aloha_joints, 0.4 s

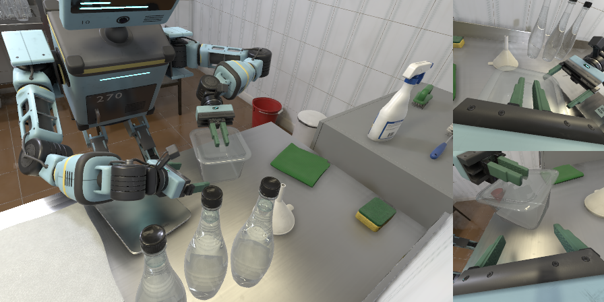R joints 100 11 -42 60 -78 87 -66, 615 10 58, -22 84 -49, 97 25 0, 100. L joints 129 50 -96 129 -159 60 82, 592 125 119, 88 -32 -35, -34 -94 0, 17. Torso joints 284. Camera 1078 -260 566, -61 51 -61, 58 81 9
[2.245, 0.870, -1.676, 2.251, -2.771, 1.040, 1.434, 0.16, 1.741, 0.192, -0.735, 1.045, -1.362, 1.512, -1.148, 0.91, 0.284]

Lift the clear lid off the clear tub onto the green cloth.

[2.250, 0.950, -1.694, 2.213, -2.692, 0.755, 1.281, 0.00, 1.739, 0.191, -0.735, 1.041, -1.362, 1.512, -1.153, 0.91, 0.286]
